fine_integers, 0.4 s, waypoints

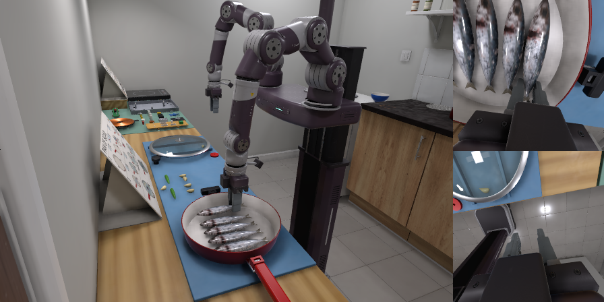R 219 -462 170, 0 1 -100, -1 -100 -1, 35. L 398 246 45, 0 0 -100, -1 -100 0, 20. Base. Camera 730 982 577, -35 -85 -39, -93 37 2
21868,-46197,17049,-31359,116,54,3468,39789,24565,4508,-31393,144,14,2046,0,0,0

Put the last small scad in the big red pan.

21871,-46198,17047,-31355,119,60,3468,39853,24607,3872,-31382,555,22,1089,-2,4,-1
